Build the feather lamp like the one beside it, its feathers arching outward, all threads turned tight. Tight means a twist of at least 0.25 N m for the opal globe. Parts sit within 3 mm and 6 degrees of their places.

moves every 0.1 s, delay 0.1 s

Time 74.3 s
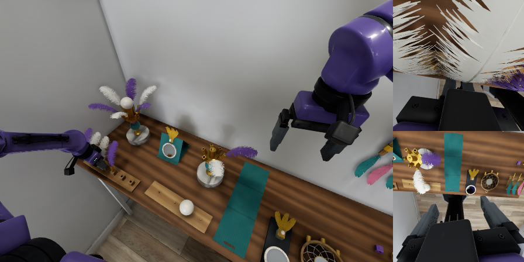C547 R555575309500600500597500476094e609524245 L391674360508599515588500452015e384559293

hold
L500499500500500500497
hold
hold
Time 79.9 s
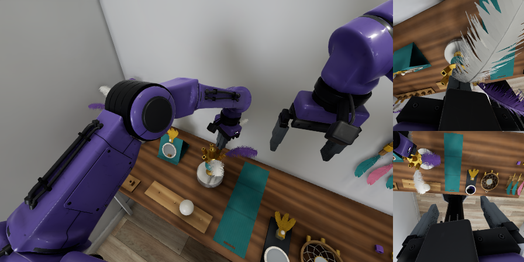C547 R555575309500600500597500476094e609524245 L523636359487599492552500415006e477546309

hold
L499502499
hold
hold
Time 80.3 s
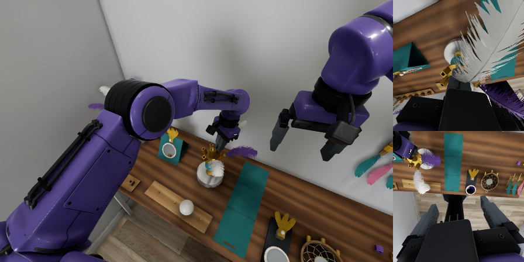C547 R555575309500600500597500476094e609524245 L523637359487599492553500415006e477546309

L500500500500500500515
hold
hold
hold
L501495500
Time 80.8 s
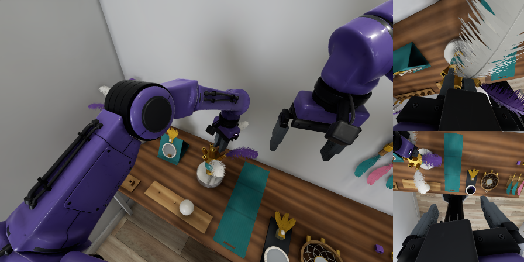C547 R555575309500600500597500476094e609524245 L523637359487599492553500415021e477546309

L503483501
L503471502
L502463503500499500500
L489466502500498499500
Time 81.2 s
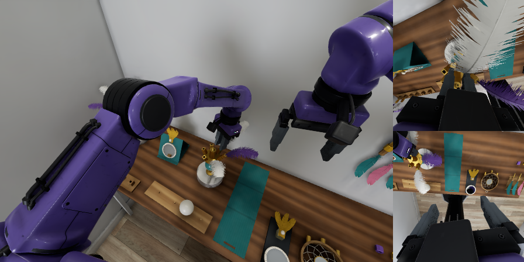C547 R555575309500600500597500476094e609524245 L523631359487599492553500415021e476543308

L467478498501495498500
L444492495502493497500
L428501493503492496500
L421506492503491495500
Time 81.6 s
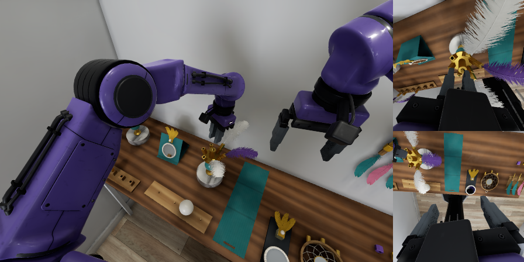C547 R555575309500600500597500476094e609524245 L511624358490599493558500418021e464530305

L419509492503490495500
L419511492504490496500
L419512492504490496500e445482488
L419513492504491496500
